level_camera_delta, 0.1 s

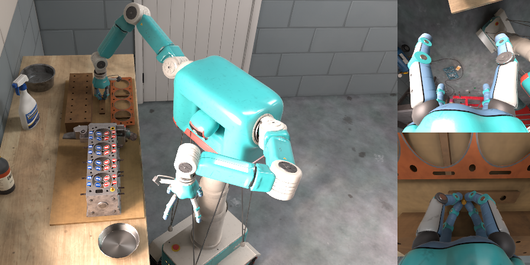R -380 1405 1748, 0 100 -1, -60 -1 -80, 11, tips 0 -13 123, 11 0 124, 0 12 123, -12 0 124. L 38 1129 879, 0 100 0, -66 0 75, 126, tips 0 73 123, 73 0 123, 0 -73 123, -73 0 123. Base. Camera 1441, 5 68 73, 100 -8 0

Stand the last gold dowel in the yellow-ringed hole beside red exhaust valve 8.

R500500500500500500489t500504500i496500500m500494500r505500500 L500500500 B500500500
